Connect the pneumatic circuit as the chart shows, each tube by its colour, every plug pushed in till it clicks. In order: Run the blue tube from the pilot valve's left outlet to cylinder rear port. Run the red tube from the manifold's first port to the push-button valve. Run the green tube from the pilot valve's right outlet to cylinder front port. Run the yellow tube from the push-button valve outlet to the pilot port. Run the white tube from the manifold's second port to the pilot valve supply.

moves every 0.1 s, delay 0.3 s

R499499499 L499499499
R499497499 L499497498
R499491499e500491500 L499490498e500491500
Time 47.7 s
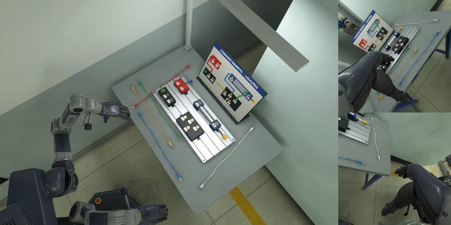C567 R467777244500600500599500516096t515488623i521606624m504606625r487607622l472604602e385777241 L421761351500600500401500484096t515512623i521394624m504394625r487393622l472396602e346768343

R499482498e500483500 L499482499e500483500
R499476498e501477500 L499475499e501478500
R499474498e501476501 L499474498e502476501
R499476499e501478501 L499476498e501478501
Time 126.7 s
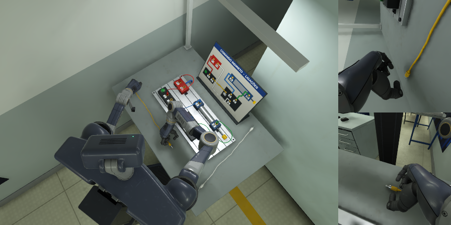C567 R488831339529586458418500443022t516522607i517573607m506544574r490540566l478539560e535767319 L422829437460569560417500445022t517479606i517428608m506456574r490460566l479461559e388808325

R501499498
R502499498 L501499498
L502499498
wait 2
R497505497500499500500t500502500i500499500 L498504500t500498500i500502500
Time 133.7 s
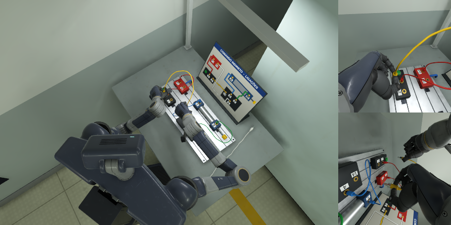C567 R511793378540569561416499555002t518534606i519557608m507545562r490543556l478542551e566768279 L479797405543579543568503427002t517466607i518443608m506455562r490457556l478458551e417805347

R500529500t501508496i499492495 L501528498501498499500
R500521499500500499500t501504498i499495497 L499521499
R500514499 L499514499
R499507499t501505498i501494498
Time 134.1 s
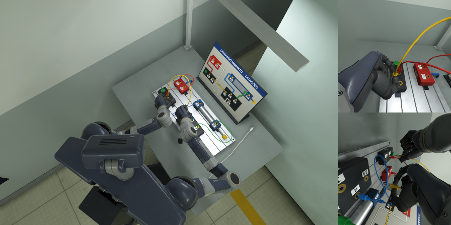C567 R512808381548562562421499561001t517535606i520557608m507545562r490543556l478542551e558783275 L483812403543573553576503435002t517466607i518443608m506455562r490457556l478458551e415809337

L499501500
hold
hold
hold
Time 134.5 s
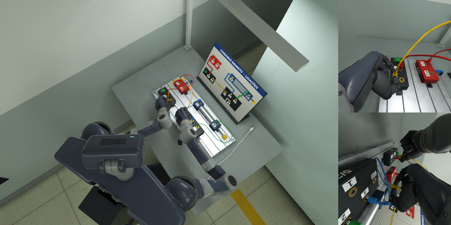C567 R512813381548562562421500561002t517534606i519557608m507545562r490543556l478542551e555786272 L483817403543573553576503435002t517466607i518443608m506455562r490457556l478458551e414810334

hold
hold
L499499500
hold
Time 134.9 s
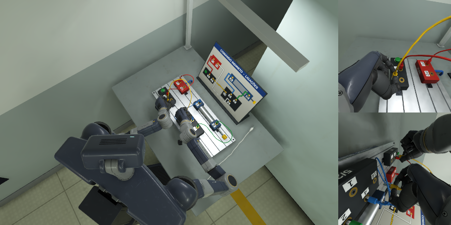C567 R512813381548562562421500561002t517534606i518557608m507545562r490543556l478542551e555786272 L483817403543573553576503435002t517466607i518443608m506455562r490457556l478458551e414810334

hold
L499500499
hold
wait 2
R499502499505500498500 L504500506501500499500
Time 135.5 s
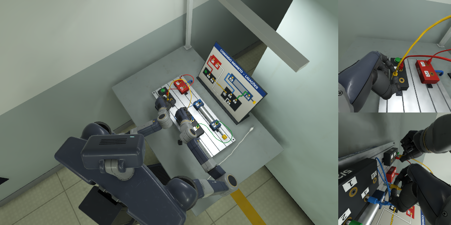C567 R512813381548562562421500561002t517534606i518557608m507545562r490543556l478542551e555786272 L483817403543573553576503435002t517466607i518443608m506455562r490457556l478458551e414810334

R498504498510500496500 L509501513501500498500
R497506497511501496500t501507497i502493496 L511502515501500497500
R497508497509500497500t501506498 L510503512502500498500
R498510498505500498500i501493497 L505503507501500499500
R499510499502500499500 L501503502
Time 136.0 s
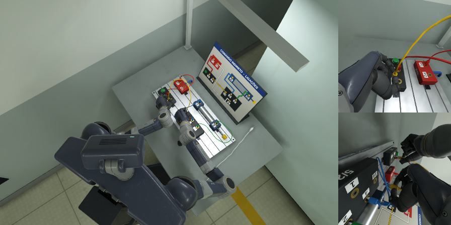C567 R512814380550556566421498561002t517534606i518557608m507545562r490543556l478542551e552791268 L485818406544572554576503435002t517466607i518443608m506455562r490457556l478458551e415809336

R500508500 L499504499t500495498i501507496
R501506500t501508496i501492495 L499505499
R501506499t502509496i502491495 L500505499
R500506499t502510495i502490494 L500505499
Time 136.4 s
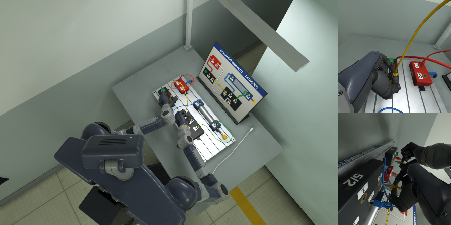C567 R511818380552548571421496561001t517534606i519557609m507545562r490543556l478542551e545797262 L488819410545570555576502435002t517466607i518443608m506455562r490457556l478458551e416809339

R500506500t503512494i502489493 L500505499
R500505500t503513493i502488492 L500505500
R501504499i503487492
Lt501493497i502507496
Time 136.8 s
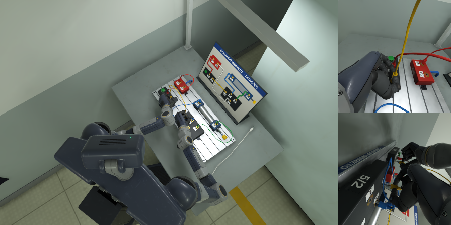C567 R511820380552548571421496561001t516535606i519557608m507545562r490543556l478542551e544798262 L488822410545570555576502435002t517466607i518443608m506455562r490457556l478458551e416809338

Lt501491496i502508495
Lt501490495i502510494
Lt500489495
Lt501488494i502512493
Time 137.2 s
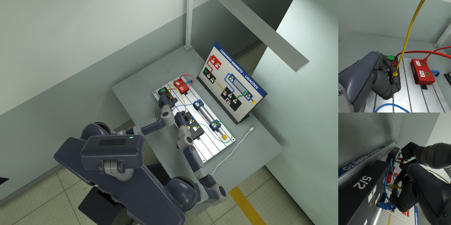C567 R511821380552548571421496561001t515535606i518557608m507545562r490543556l478542551e543798261 L488823410546570555576502435002t517467607i519443608m506455562r490457556l478458551e416809338

Lt501487494
hold
R501503500 L500501499
R500499500
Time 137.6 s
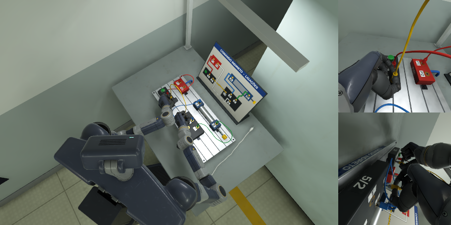C567 R511821380552548571421496561001t515535606i518557608m507545562r490543556l478542551e544798261 L488823410545570555576502435002t518467607i518443607m506455562r490457556l478458551e416809338

R500495500500500501500
R501494499502500504500
R501496498504500507500t502511495i502489494
Rt502510495i502490494
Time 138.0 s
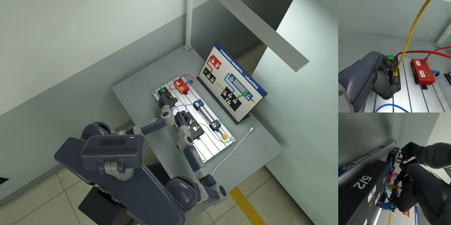C567 R511821380552548571421496561001t515535606i518556608m507545562r490543556l478542551e544798262 L488823410545570555576502435002t518467607i519443607m506455562r490457556l478458551e416809338

R499500499t502509496i502491495
R499502500t502508497i502492496
R500503500t501506497i501493497
R500503500
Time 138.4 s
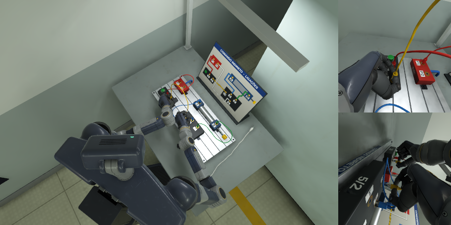C567 R511819380549549572421489561001t517535606i518556608m507545562r490543556l478542551e543799259 L488823410545570555576502435002t518466607i519443607m506455562r490457556l478458551e416809337

R500504499
R500505499
R500505499
R500504500t502507497
